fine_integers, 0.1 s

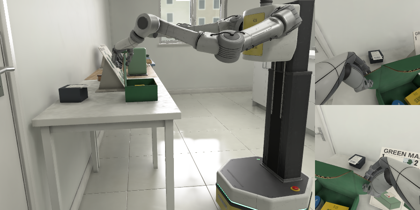R 814 -185 997, 5 50 -86, 100 -9 1, 9, tips 17 39 133, 24 64 134, 6 66 135, -11 66 131. L 837 129 996, -3 -50 -87, -100 8 -1, 13, tips 16 -36 134, 25 -66 135, 7 -66 135, -12 -66 131. Base. Camera 889 1375 1096, -16 -96 -24, -99 17 -3
81352,-18548,99658,-20150,-18523,-5484,914,1684,3930,13255,2442,6361,13427,599,6566,13451,-1116,6579,13138,83747,12864,99589,18456,-19970,5003,1314,1620,-3624,13405,2461,-6556,13511,660,-6561,13521,-1174,-6583,13092,0,0,0

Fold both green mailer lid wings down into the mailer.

81353,-18553,99645,-20154,-18525,-5498,919,1584,4030,13255,2442,6261,13427,599,6476,13498,-1119,6546,13141,83731,12809,99600,18450,-19972,5012,1178,1620,-3824,13405,2461,-6456,13511,662,-6549,13522,-1178,-6653,13095,-3,16,-3
